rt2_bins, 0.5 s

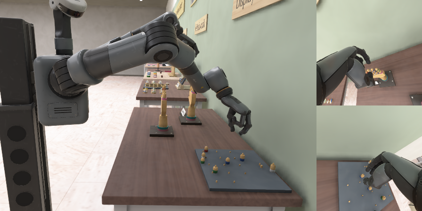R 683 -255 868, 0 1 -100, 54 -84 -1, 20, tips 17 28 124, 25 65 125, 6 65 125, -13 40 66. L 659 196 1123, 0 0 -100, -100 -3 0, 14, tips 17 -25 107, 26 -68 110, 6 -44 75, -13 -40 67. Base. Camera 130 -974 1156, 29 93 -23, 96 -29 3

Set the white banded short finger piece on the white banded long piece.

0 160 51 95 128 128 79 200 128 128 128 128 128 128 128 128 128 128 128 128 128 128 128 128 128 128 217 128 128 128 128 128 128 128 128 128 128 128 128 128 128 128
